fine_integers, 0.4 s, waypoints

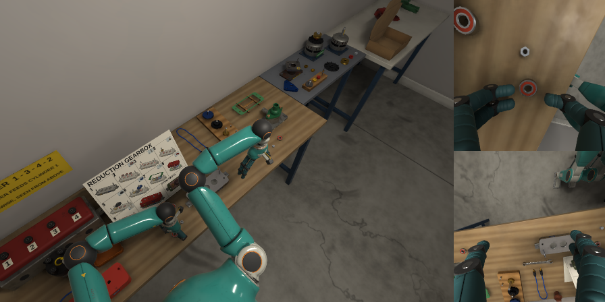R 360 -499 257, 0 0 -100, 0 100 0, 126, tips 0 -75 146, 12 74 147, -12 74 147. L 398 -92 25, 0 1 -100, -94 -35 0, 41, tips 0 30 129, 12 -28 130, -12 -28 130. Base. Camera -40 -22 1195, 46 -37 -81, -60 -80 2
36003,-49934,25747,1,31412,-2,12610,0,-7487,14559,1152,7361,14675,-1152,7361,14675,39820,-9178,2516,-25822,17835,119,4104,0,2985,12898,1152,-2828,13041,-1151,-2829,13040,0,0,0

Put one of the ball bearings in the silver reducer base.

36004,-49931,25736,3,31414,-1,12610,0,-7487,14560,1151,7361,14675,-1151,7361,14675,40051,-9189,288,-25946,17678,100,4215,0,3037,12890,1152,-2931,13023,-1152,-2932,13023,1,0,0
